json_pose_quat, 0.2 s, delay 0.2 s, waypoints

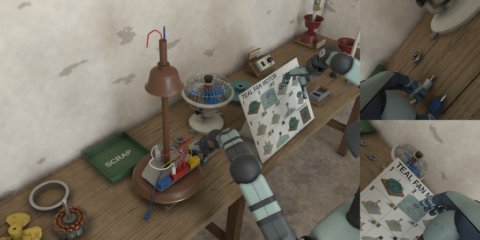R 499 -242 313, 0 0 -100, 100 0 0, 81, tips 13 -10 103, 18 89 104, 3 90 105, -11 90 102. L 656 65 28, 0 -4 -100, -99 -11 0, 31, tips 13 -18 105, 20 -62 105, 5 -61 105, -8 -34 55. Camera -159 769 1060, 63 -47 -61, -60 -80 0
{"right": {"position": [0.499, -0.242, 0.313], "rotation": [0.001, -0.707, -0.707, 0.000], "gripper": 0.081, "thumb": [0.013, -0.010, 0.103], "index": [0.018, 0.089, 0.104], "middle": [0.003, 0.090, 0.105], "ring": [-0.011, 0.090, 0.102]}, "left": {"position": [0.656, 0.065, 0.028], "rotation": [0.014, 0.745, -0.666, 0.016], "gripper": 0.031, "thumb": [0.013, -0.018, 0.105], "index": [0.020, -0.062, 0.105], "middle": [0.005, -0.061, 0.105], "ring": [-0.008, -0.034, 0.055]}}

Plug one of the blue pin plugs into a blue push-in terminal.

{"right": {"position": [0.500, -0.243, 0.313], "rotation": [0.001, -0.711, -0.703, 0.001]}, "left": {"position": [0.657, 0.064, 0.014], "rotation": [0.014, 0.738, -0.675, 0.019], "gripper": 0.015, "thumb": [0.013, -0.027, 0.105], "index": [0.020, -0.055, 0.105], "middle": [0.005, -0.052, 0.105], "ring": [-0.008, -0.034, 0.056]}}
